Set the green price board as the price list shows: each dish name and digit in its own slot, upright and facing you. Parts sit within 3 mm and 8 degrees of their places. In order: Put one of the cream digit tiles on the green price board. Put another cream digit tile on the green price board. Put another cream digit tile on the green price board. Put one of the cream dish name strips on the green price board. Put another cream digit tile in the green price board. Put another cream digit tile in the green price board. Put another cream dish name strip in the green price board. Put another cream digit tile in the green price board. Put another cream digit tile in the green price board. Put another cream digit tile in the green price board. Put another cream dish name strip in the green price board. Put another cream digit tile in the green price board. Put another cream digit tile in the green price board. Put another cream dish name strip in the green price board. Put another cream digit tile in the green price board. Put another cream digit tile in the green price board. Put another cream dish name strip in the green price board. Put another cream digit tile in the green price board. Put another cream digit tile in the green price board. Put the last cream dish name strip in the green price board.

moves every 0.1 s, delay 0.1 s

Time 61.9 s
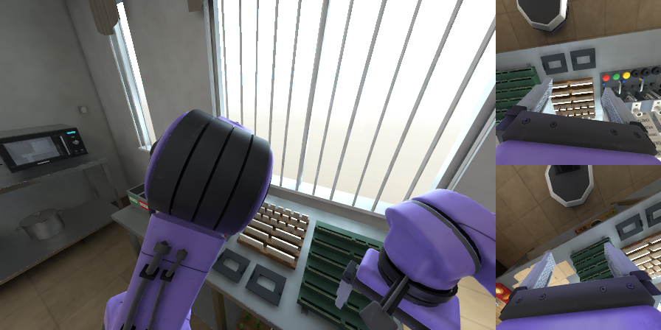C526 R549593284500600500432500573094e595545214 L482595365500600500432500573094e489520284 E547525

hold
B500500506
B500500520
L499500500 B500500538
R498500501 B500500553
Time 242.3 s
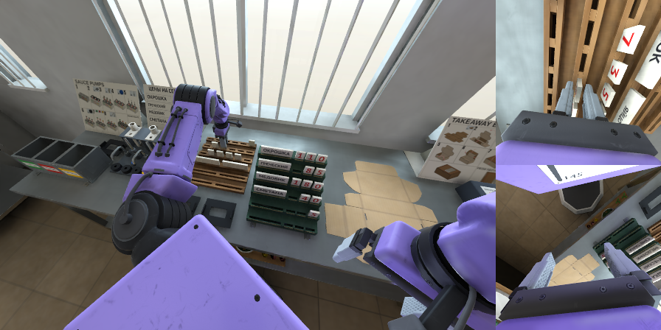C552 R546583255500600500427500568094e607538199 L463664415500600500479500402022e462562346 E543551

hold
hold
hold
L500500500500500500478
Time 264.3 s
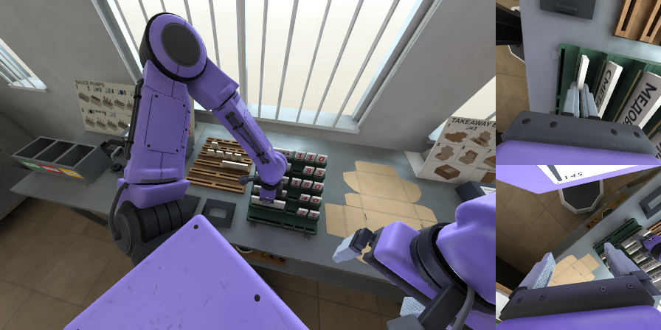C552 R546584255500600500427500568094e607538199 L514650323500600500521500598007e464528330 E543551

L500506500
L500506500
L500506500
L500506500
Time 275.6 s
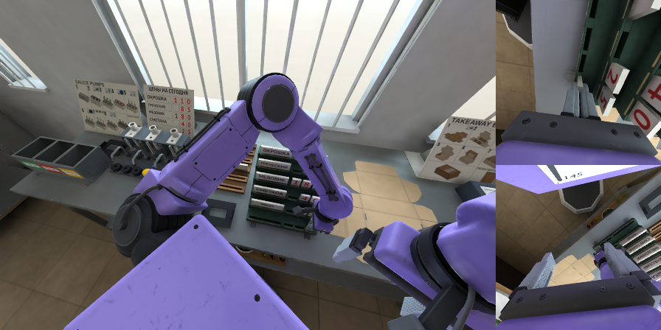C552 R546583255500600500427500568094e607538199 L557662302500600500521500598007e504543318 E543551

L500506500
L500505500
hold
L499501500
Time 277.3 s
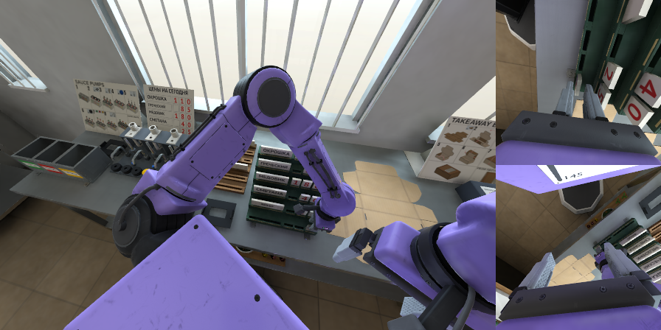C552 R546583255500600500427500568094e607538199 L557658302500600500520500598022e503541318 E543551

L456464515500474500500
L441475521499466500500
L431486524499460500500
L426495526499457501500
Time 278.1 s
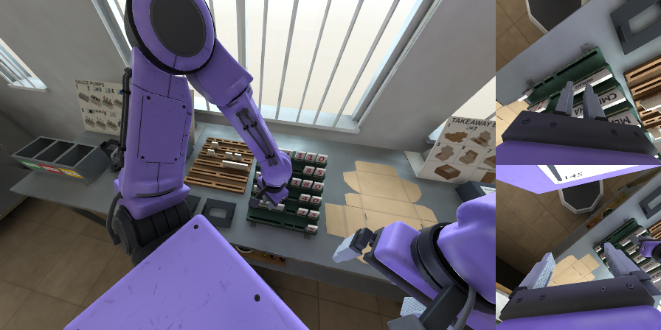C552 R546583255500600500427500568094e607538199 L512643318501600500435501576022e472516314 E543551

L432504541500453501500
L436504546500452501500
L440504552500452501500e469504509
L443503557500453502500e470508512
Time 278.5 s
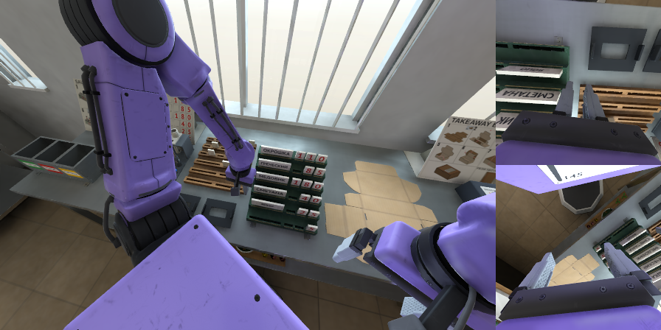C552 R546583255500600500427500568094e607538199 L488645334501600499403502525022e459514314 E543551

L447504561500453502500e475511515
L452504565501453502500e482514517
L457504568501454501500e488517520
L461503571501455501500e493520523
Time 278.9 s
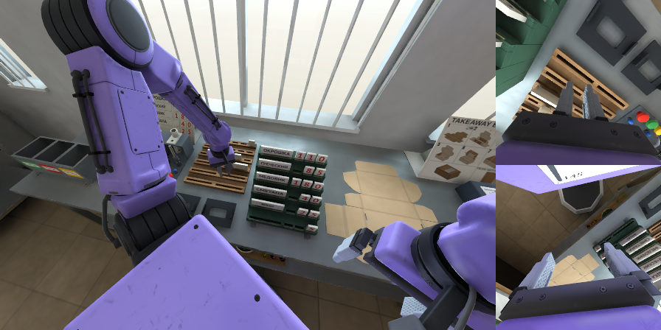C552 R546583255500600500427500568094e607538199 L469646356501600499406501466022e448518319 E543551

L464503572501456501500e497524526
L466504571501457501500e500527527
L469505566501460501500e502529527
L472506559501465501500e503530525
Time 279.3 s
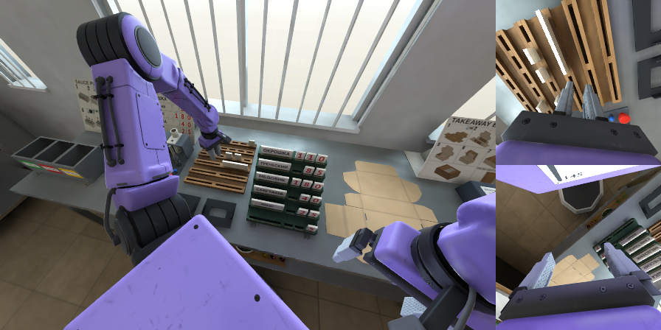C552 R546583255500600500427500568094e607538199 L456647382501600499439500421022e445527328 E543551

L476507551501470501500e503530522
L480509542501475501500e503529520
L486512532501481501500
L491516520501488500500
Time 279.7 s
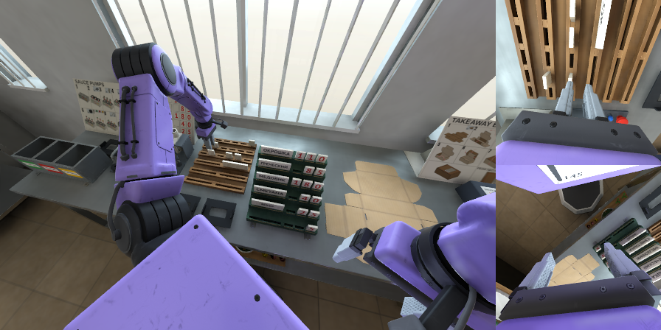C552 R546583255500600500427500568094e607538199 L449650398500600499468499405022e446538337 E543551

L495517511501494500500
L497514505
L499509502
hold
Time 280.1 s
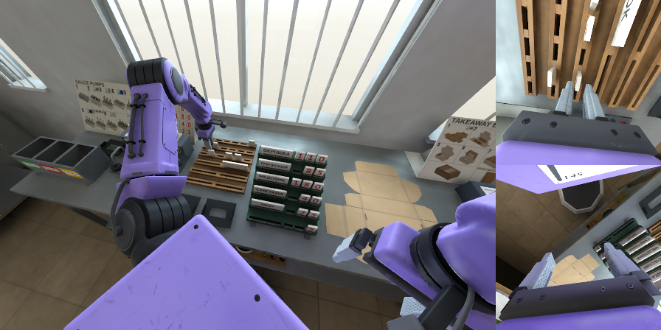C552 R546584255500600500427500568094e607538199 L446656403500600499479500402022e446545341 E543551

hold
hold
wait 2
L500505500
L499511500
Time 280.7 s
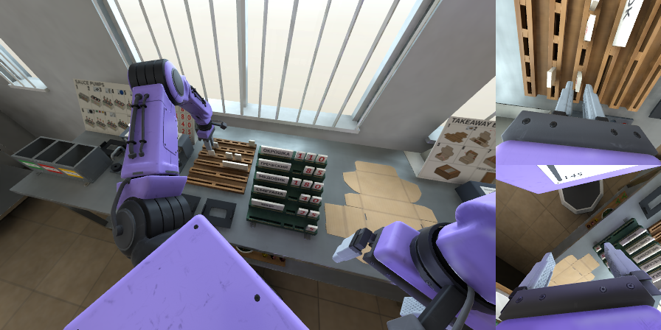C552 R546584255500600500427500568094e607538199 L446657403500600500479500402022e446546341 E543551

L499519500500499500500
L499523500
L500520500
L500514500
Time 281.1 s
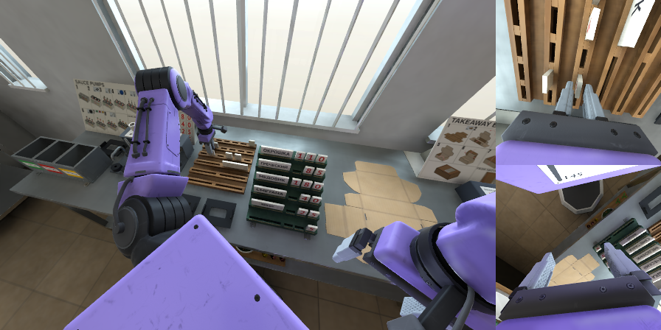C552 R546584255500600500427500568094e607538199 L446664403500600500480500402022e447550343 E543551

hold
L500502500
hold
L500500500500500500478
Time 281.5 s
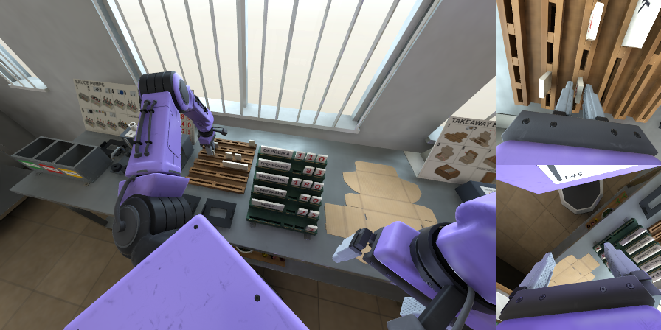C552 R546584255500600500427500568094e607538199 L446667404500600500480500402022e447553344 E543551

hold
hold
hold
hold
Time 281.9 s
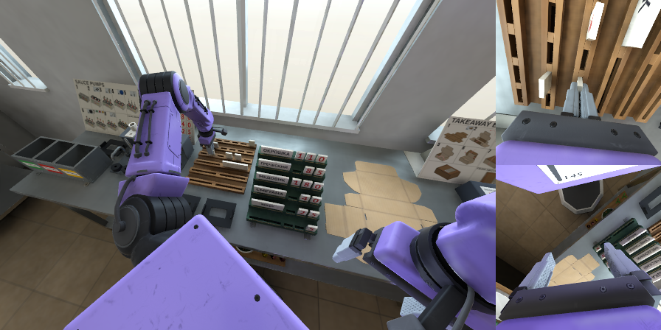C552 R546584255500600500427500568094e607538199 L446667404500600500480500402007e447553344 E543551

hold
L500495500
L500488499
L501476498500501500500
L503467494500504500500
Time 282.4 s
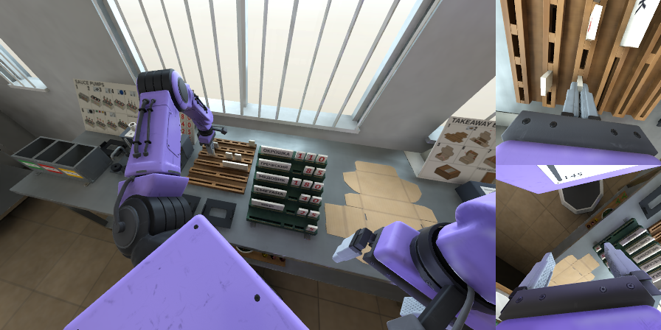C552 R546584255500600500427500568094e607538199 L446664403500600500480500402007e447551343 E543551

L508463481500512501500
L513466466500521501500
L518472450500530500500e493456470
L522478438499537500500e491458467
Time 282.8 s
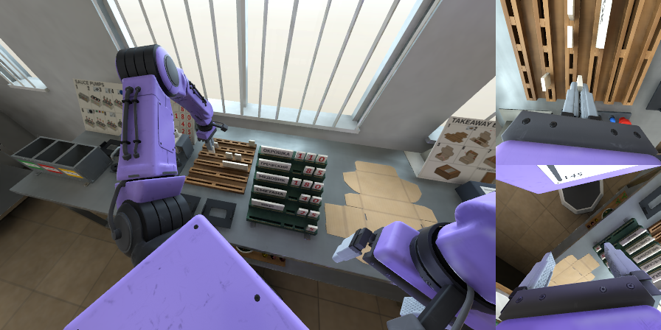C552 R546584255500600500427500568094e607538199 L449651395500600501462501407007e447538337 E543551

L525484431499542500500e493462466
L527488428499545501500e497466467
L530492428499546501500
L533492429498546500500
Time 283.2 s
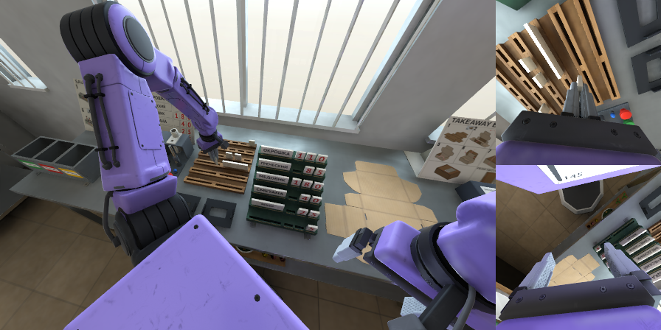C552 R546583255500600500427500568094e607538199 L458645374500600502425501434007e445523325 E543551

L537492431498547500500
L541492434499548500500e508483476
L546492437499549500500e511486480
L551492441499550500500e513490485
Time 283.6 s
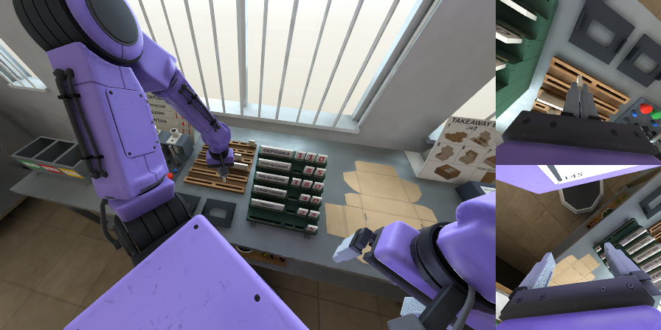C552 R546583255500600500427500568094e607538199 L473642346500600501400500496007e447515314 E543551

L556492446499550500500e517494492
L560492451499550500500e519499499
L565492457499549499500
L568492461499548499500
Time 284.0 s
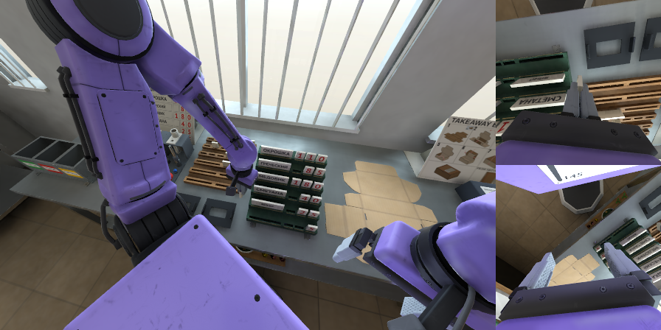C552 R546583255500600500427500568094e607538199 L491639328499600501413499549007e454512310 E543551

L571492466499547499500
L572493469499546499500
L573496471498545499500e539522521
L572501473498543499500e543526520
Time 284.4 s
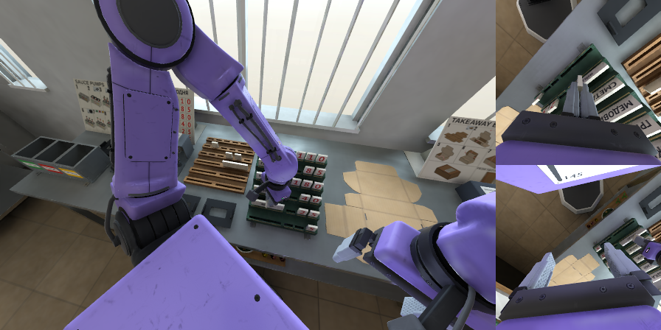C552 R546583255500600500427500568094e607538199 L520636314499600501464498593007e466515313 E543551

L565511476499539499500e547530516
L556522479499534499500
L541533484500525499500
L526540489499516498500
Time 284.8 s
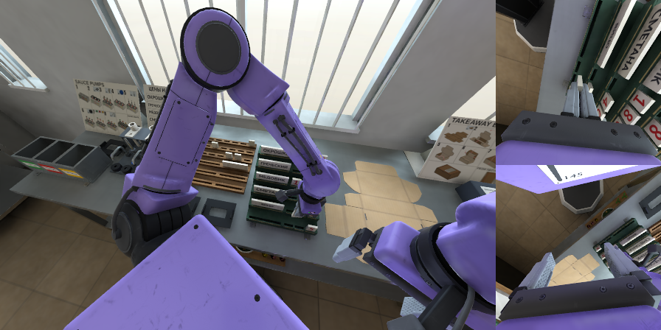C552 R546583255500600500427500568094e607538199 L542641306498600500511500599007e483525319 E543551

L513540494500508498500
L505535497
L501525499
L500516499
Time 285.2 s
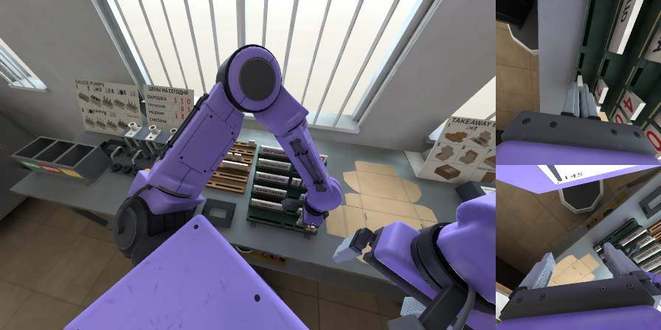C552 R546583255500600500427500568094e607538199 L547655304500600500521500598007e496534319 E543551

hold
L500503500
hold
hold
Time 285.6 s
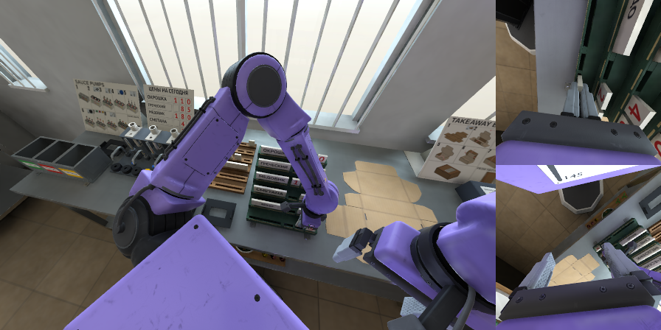C552 R546583255500600500427500568094e607538199 L547658304500600501521499598007e498537319 E543551

hold
L500501500
L501503500
L501505500
L500506500
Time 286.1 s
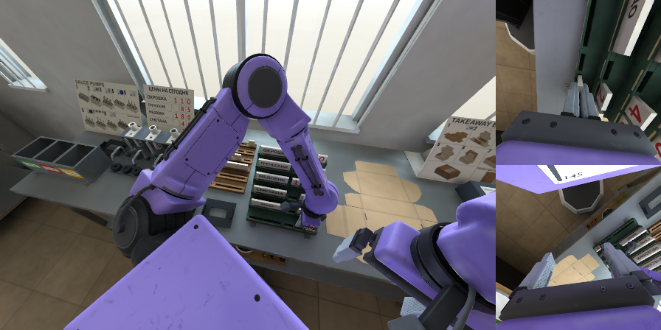C552 R546583255500600500427500568094e607538199 L547659304500600500521500598007e499537319 E543551

L500507500e502507504
L500507500e502507504
L500506500e502506503
L500506500e503504500
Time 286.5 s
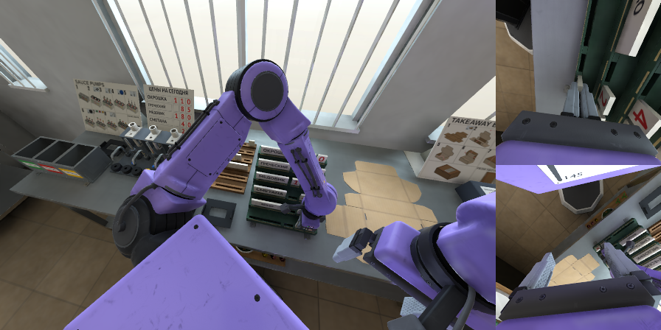C552 R546583255500600500427500568094e607538199 L547661304500600500521500598007e499539320 E543551

L500506500e503504499
L500507500e504504499
L500505500e503503499
Le502501499
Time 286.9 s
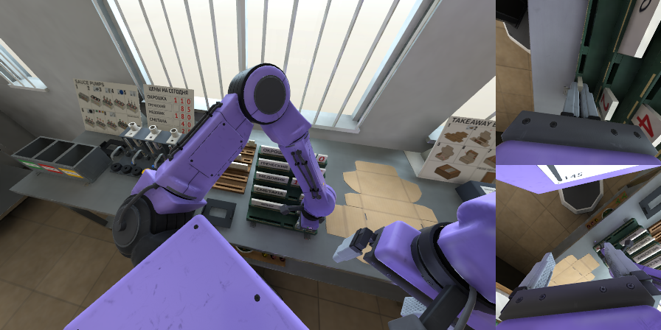C552 R546583255500600500427500568094e607538199 L547663304500600500521500598007e501541320 E543551

hold
hold
L500501500499500500515
hold
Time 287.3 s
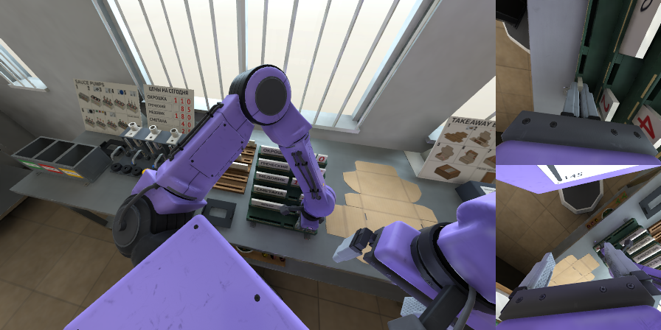C552 R546583255500600500427500568094e607538199 L547664304500600500521500598008e501541320 E543551

hold
hold
L500496500
L500491500
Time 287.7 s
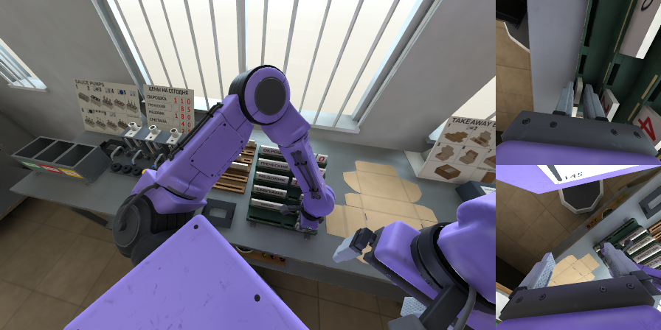C552 R546583255500600500427500568094e607538199 L547664304500600500521500598022e501541320 E543551

L499481501500499500500
L496468501500498500500
L488459503500491500500
L476456507500481500500
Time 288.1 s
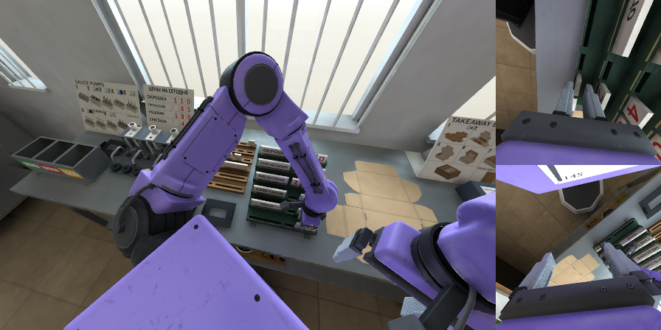C552 R546583255500600500427500568094e607538199 L546656304500600500519500598022e497537320 E543551

L460462512500469499500
L446472516499458499500
L437484519498450499500e453467486
L435493522498447499500e458474486
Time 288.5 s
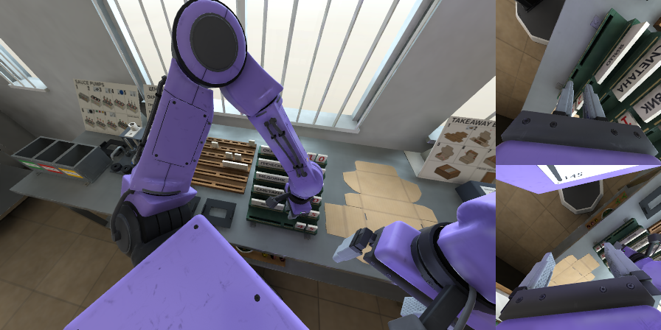C552 R546583255500600500427500568094e607538199 L531643309502600500477501597022e482522317 E543551

L437499525498446499500
L441500528497446499500
L446501533497446499500
L451500537497446499500
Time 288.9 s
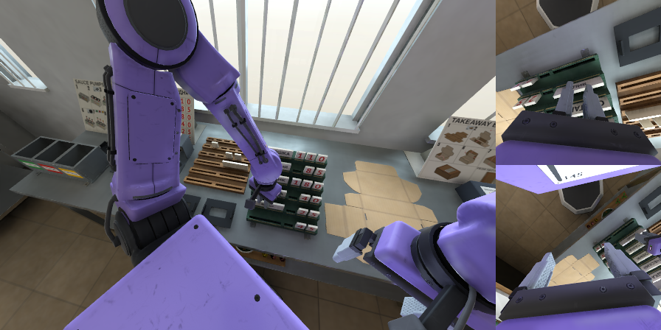C552 R546583255500600500427500568094e607538199 L508642318506600499420505560022e467514312 E543551

L457501543496446500500
L463500547496446500500
L468501553496446500500e480506512
L473500557496446500500
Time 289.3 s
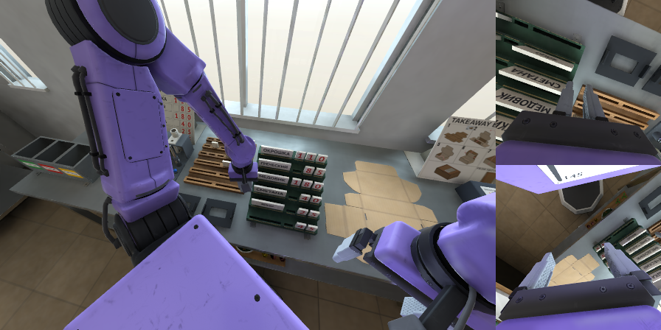C552 R546583255500600500427500568094e607538199 L493642334508600498400508495022e457513312 E543551

L478501562495446500500
L483501566495447500500
L487504567495449500500
L490507564495452500500
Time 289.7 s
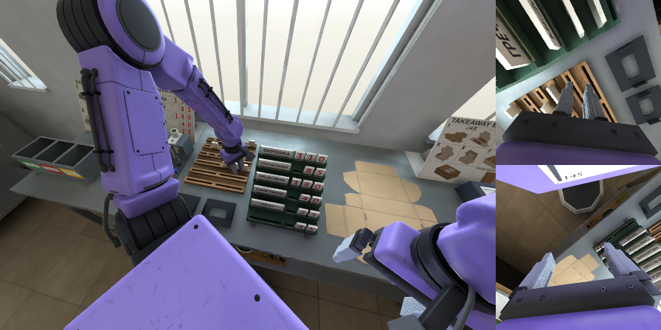C552 R546583255500600500427500568094e607538199 L486642354511599497421507439022e452517319 E543551

L491513556495457500500
L493519547496464500500e508527527
L494525534498474500500e505527524
L496529521499485500500e504525521
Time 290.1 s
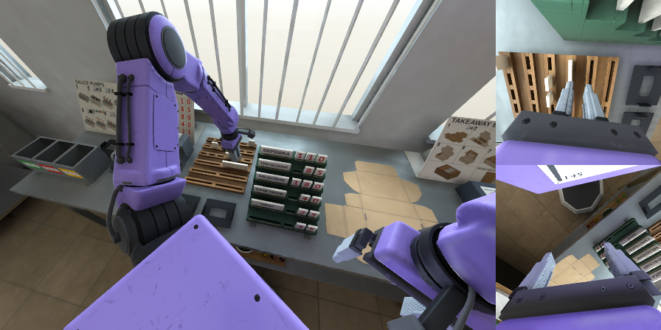C552 R546583255500600500427500568094e607538199 L482647377513599496470500404022e456526329 E543551

L498526510500493500500e504520515
L500519504e503513510
L500511500e502507505
L500505500
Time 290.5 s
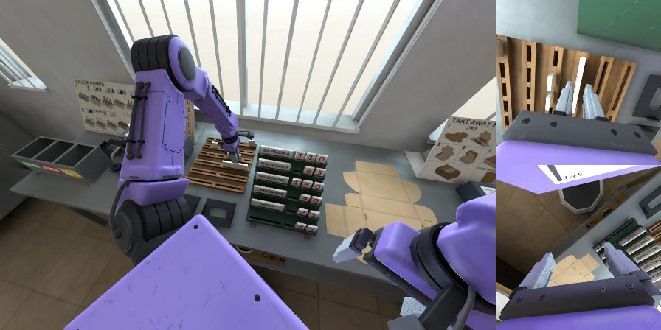C552 R546583255500600500427500568094e607538198 L482656381513599497480499402022e457534335 E543551

hold
hold
L500500500
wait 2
L500505500
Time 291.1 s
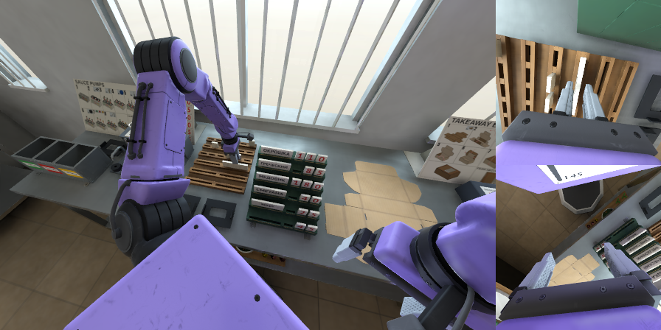C552 R546584255500600500427500568094e607538199 L482657381513599497480500402022e457535336 E543551

L500511500
L500518499
L500522499
L500520500
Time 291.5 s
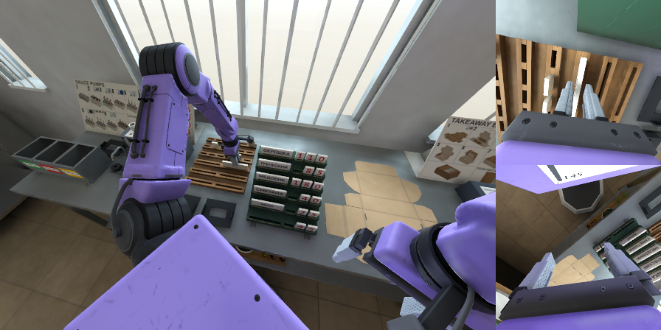C552 R546584255500600500427500568094e607538199 L482662381513599497480500402022e458537337 E543551

L500514500
hold
L500502499
hold
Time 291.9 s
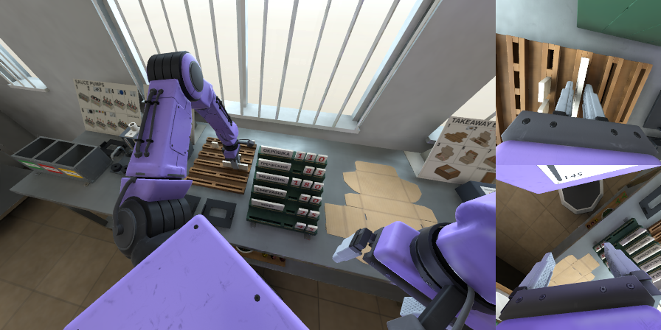C552 R546584255500600500427500568094e607538199 L482667380513599497479500402022e459542339 E543551

L500500500500500499478
hold
hold
hold
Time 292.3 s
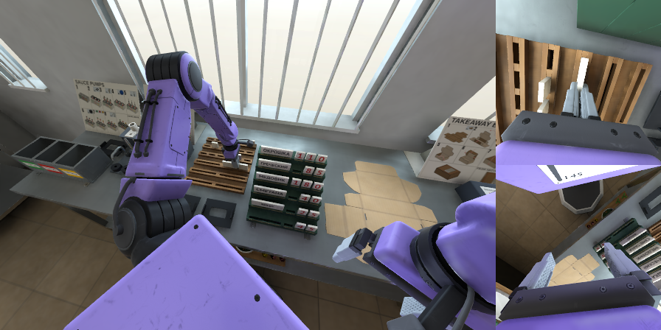C552 R546584255500600500427500568094e607538199 L482667381514599497480500402007e458542340 E543551

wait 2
L500494500
L500486500
L500472500
L501459499
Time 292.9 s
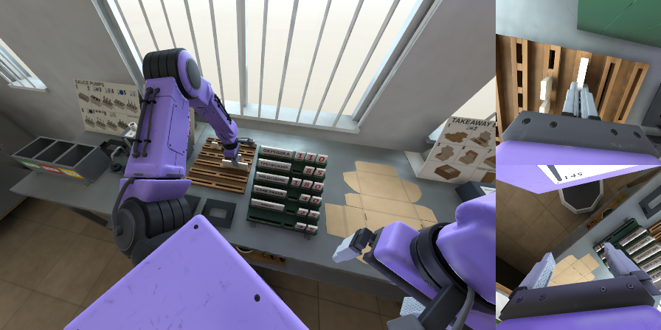C552 R546584255500600500427500568094e607538198 L482664380514599497479500402007e458540339 E543551

L502442498500502501500
L503431497501505501500
L506424494501509501500e492459461
L509423490501514501500e489463459
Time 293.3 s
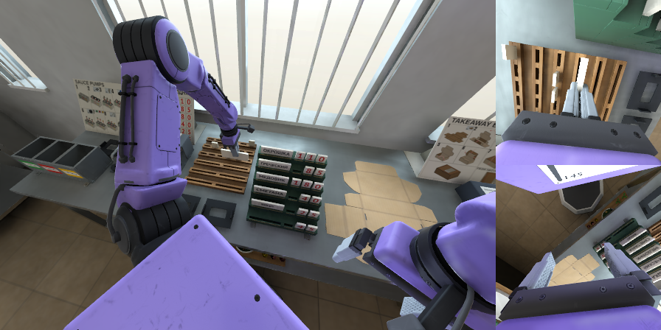C552 R546584255500600500427500568094e607538199 L482645380514599498477501403007e457527329 E543551

L515427485502523502500e490468459
L520435479504533503500e491474462
L527453473505543503500e492482471
L531471469505549504500e493489481
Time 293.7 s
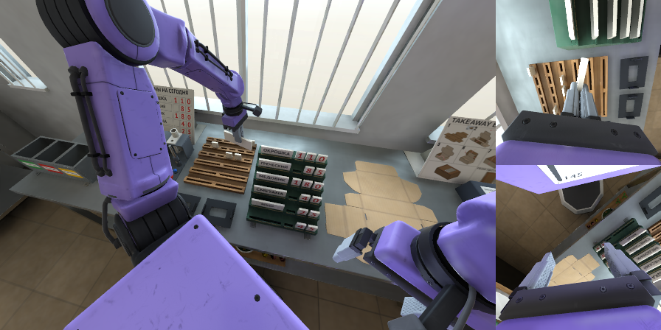C552 R546583255500600500427500568094e607538199 L487618375511599498452504412007e453514314 E543551

L532487466504553504500
L530495465503554504500
L527498464503554504500
L524498462502554504500e492500499
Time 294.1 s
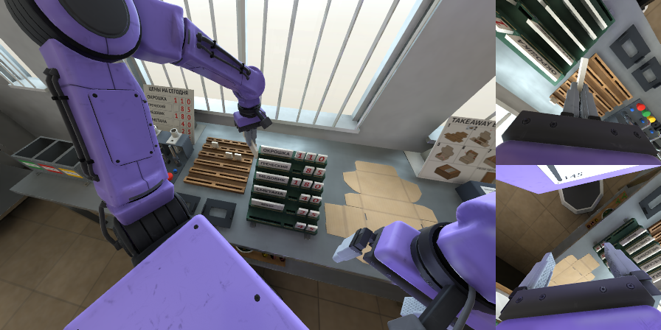C552 R546583255500600500427500568094e607538199 L499611363505600499408504461007e451511309 E543551

L521497460501553504500e490501502
L518497459501553504500e488503505
L515498458500553504500e487505507
L512498457499553505500e488507509
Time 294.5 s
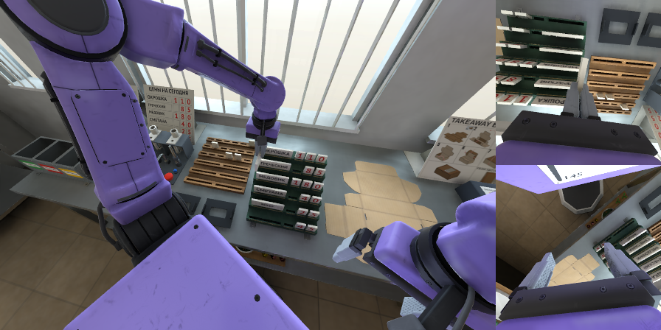C552 R546584255500600500427500568094e607538199 L508610347498600501407498537007e448511309 E543551

L508498455498553505500e490507509
L506499454497553505500e492507509
L503505453496553506500e495511516
L502515454496551506500e498522532
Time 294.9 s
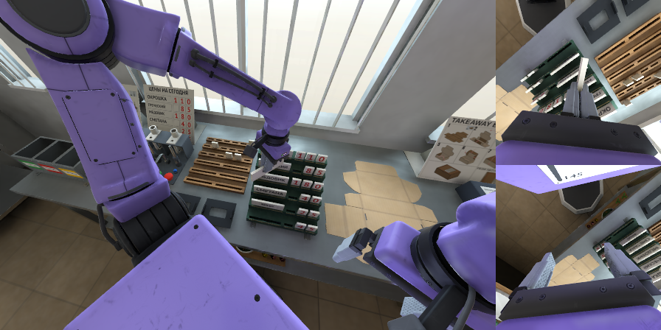C552 R546583255500600500427500568094e607538199 L511609330492600502453495588007e444513311 E543551

L501535460496545505500e510528541
L501553467496537504500e526527538
L500567476496527503500e540524530
L500572483497518501500e550520520
